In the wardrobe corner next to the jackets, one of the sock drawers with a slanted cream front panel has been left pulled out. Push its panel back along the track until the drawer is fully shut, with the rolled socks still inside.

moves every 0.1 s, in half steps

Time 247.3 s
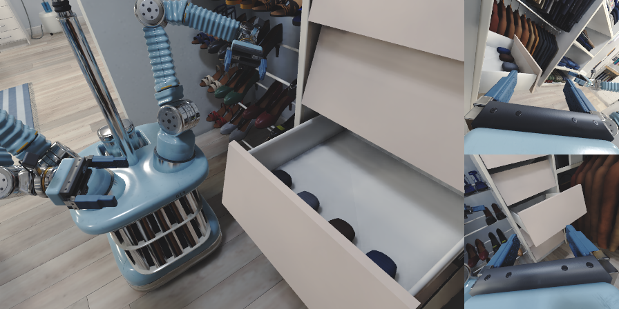C541 R432605350599512504503510401094e321555391 L503587434495509401406467501094e430557492

R500498500500500500460 L500498500
R512508501499500506460
R530522499499500514460
R556542497498500526460
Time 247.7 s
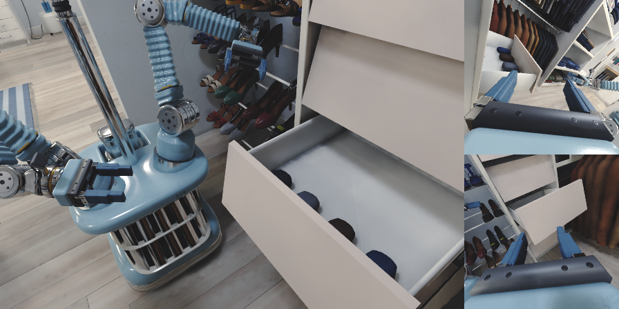C541 R436608350598518504502510400053e323555389 L503587434495509401406467501094e430557492

R578558495497502538460
R592572496496502547460
R596576496494502549469
R594574496494502547500
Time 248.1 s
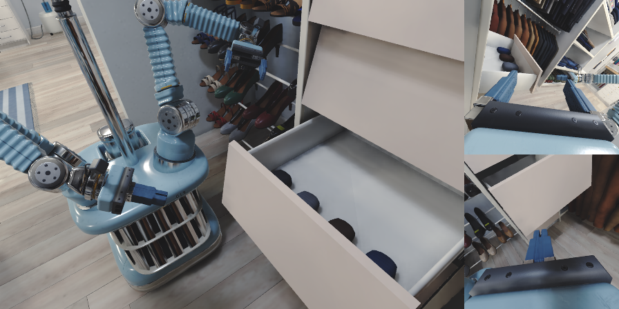C541 R455623349588548502499507400000e339552377 L503587434495509401406467501094e430557492

R590568496496502545500e617498460
R586562497496502543500e632498491
R591562502496500545500e657500527
R591560506494502547500e667510554
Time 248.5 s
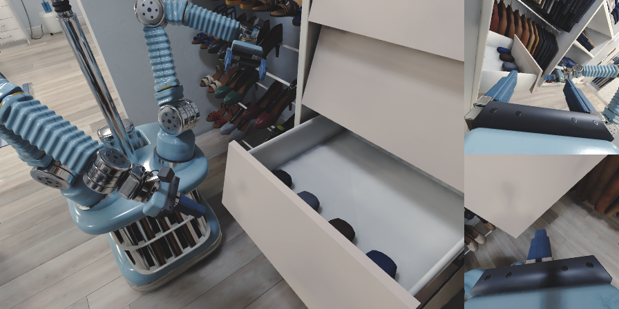C541 R474637349569573502497504400000e366552373 L503587434496509401406467501094e430557492

R587552513494502545500e663522570
R576536518495502537500e639532572
R560518523496500522500
R546504526497500510500
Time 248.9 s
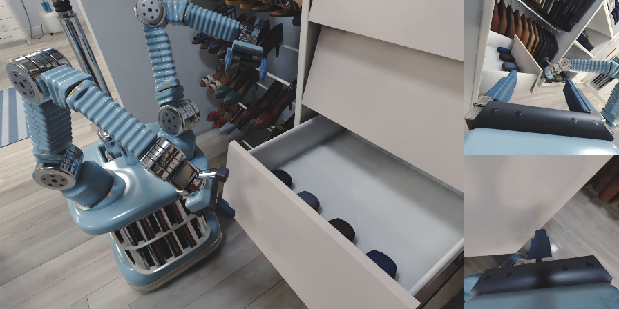C541 R488644353551586499496501400000e394557386 L503588434495509401406467501094e430557492

R532498523
R524496518
R517496511
R517496511500500500500
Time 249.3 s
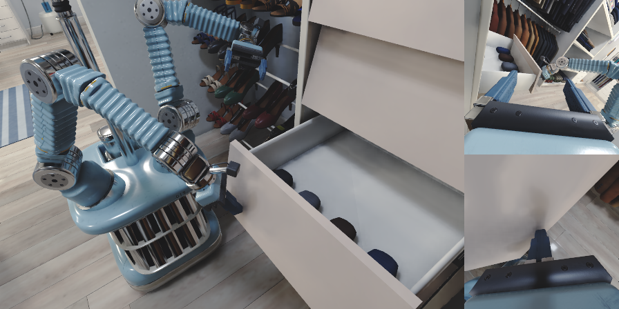C541 R493644356549587498496500400000e398559389 L503587434495509401406467501094e430557492

R513496507
hold
R506496503
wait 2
R519496510501498494500
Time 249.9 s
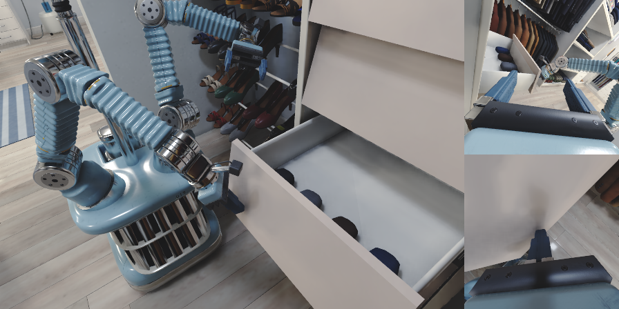C541 R493644356549587498496500400000e399560390 L503587434495509401406467501094e430557492

R536498523501496490500
R559498537501494488500
R574498548499492486500
R587498555498490482500
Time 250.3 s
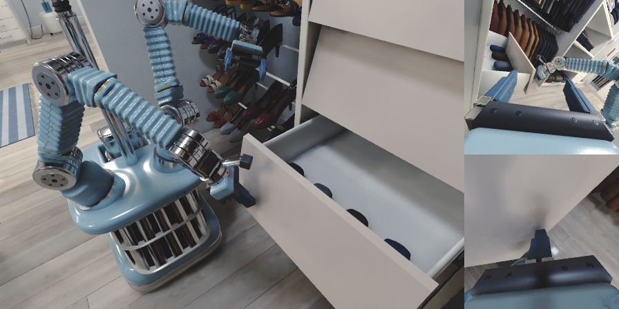C541 R503644362554584500500501400000e404563391 L503587434495509401406467501094e430557492

R589498557500490482500
R589498557500490482500
R589498557498490482500
R589498555498490482500
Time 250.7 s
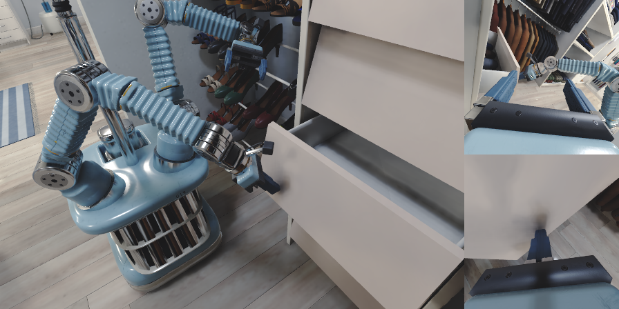C541 R520644373563578504507500400000e412569392 L503587434495509401406467501094e430557492

R589498557498490482500 L498496500
R589498555498490482500
R587498555498490482500
R581498549498492482500
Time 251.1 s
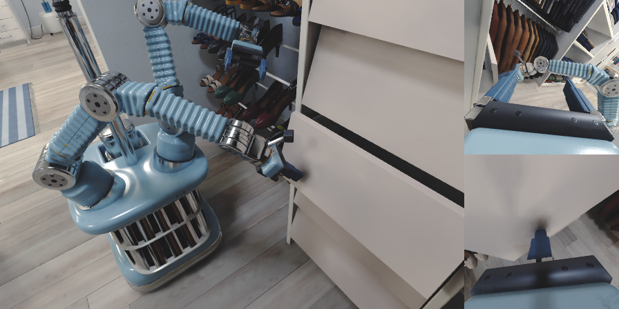C541 R537644384570571508514498401000e421578394 L503587434495509401406467501094e430557492

R572498546499494484500
R559498537499494488500
R547498530499496490500
R534498521499498492500
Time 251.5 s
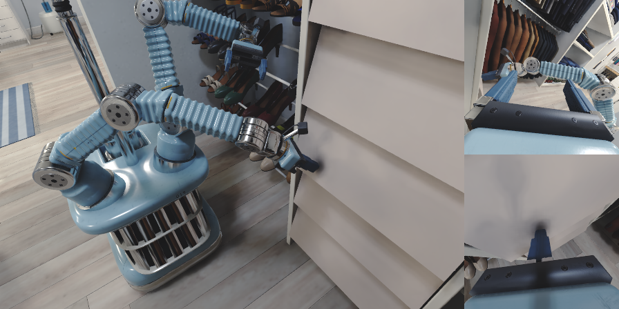C541 R549645391576565510517495402000e428586396 L503587434495509401406467501094e430557492

R525496516499498494500
R519496510500498496500
R515496509
R510496505500500496500
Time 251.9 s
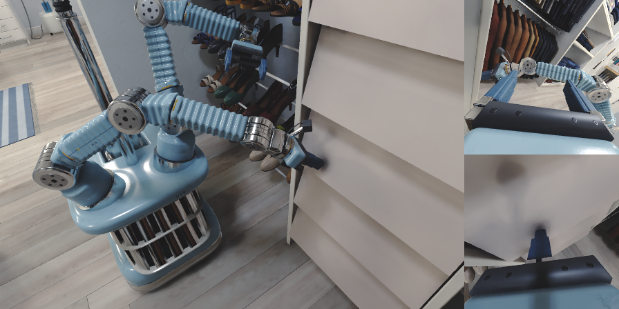C541 R552645393577563511518495402000e430590397 L503587434495509401406467501094e430557492

R510496505
R510496505
R513496507
R515496507500498496500
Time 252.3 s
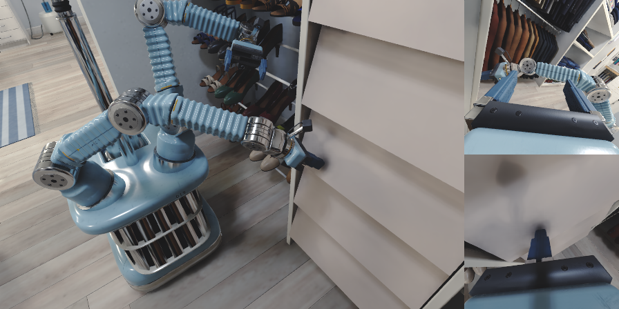C541 R552645393577563511518495402000e430590397 L503587434495509401406467501094e430557492

hold
hold
R494488495
R472480480500502498540
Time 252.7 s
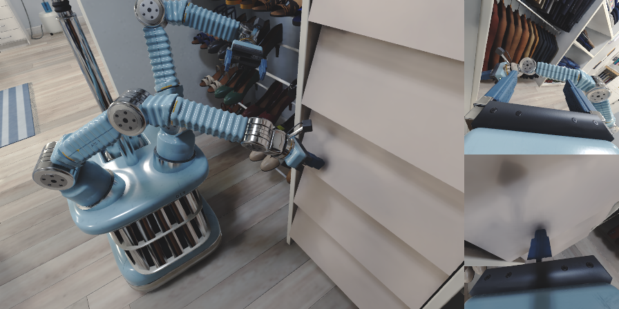C541 R552644394577562512519495402000e430589396 L503587434495509401406466501094e430557492

R440468457500502498540 L496496500
R417460445500500498540
R408458440500500500540
R411462443500500500540
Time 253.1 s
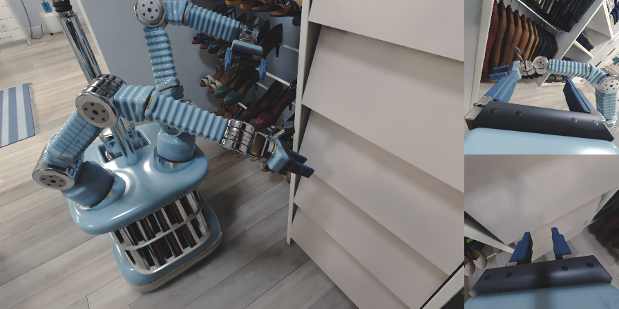C541 R539638384578561511519494402047e418575387 L503587434495509401406467501094e430557492

R428468454500500500540
R449476468500500500532
R473488484
R487494493
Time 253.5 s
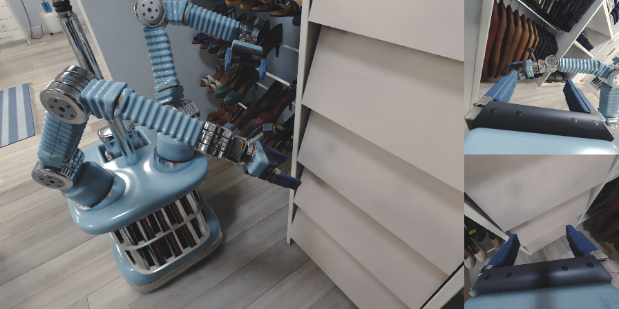C541 R528633377578561511518494402094e408568381 L503587434495509401406467501094e430557492

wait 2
R498496500
hold
R496492500
hold
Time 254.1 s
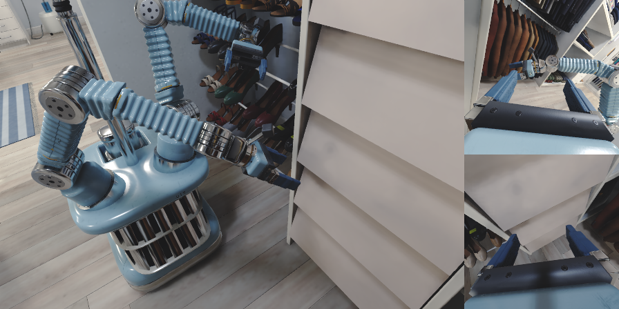C541 R527633377578561511518494402094e408567381 L503587434495509401406467501094e430557492

hold
hold
hold
hold
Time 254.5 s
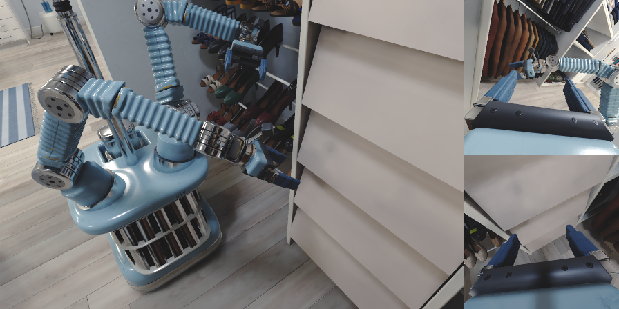C541 R527633377578561511518494402094e407567381 L503587434495509401406467501094e430557492

hold
hold
hold
hold
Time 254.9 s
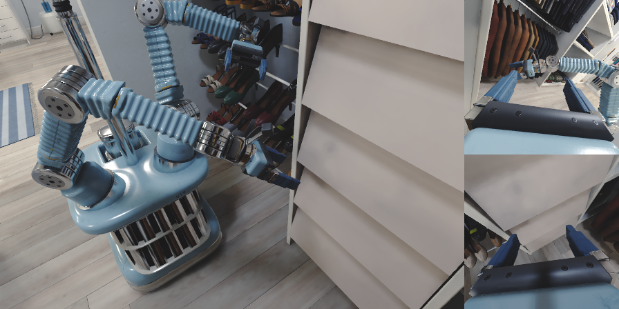C541 R527633377578561511518494402094e407567381 L503587434495509401406467501094e430557492

done
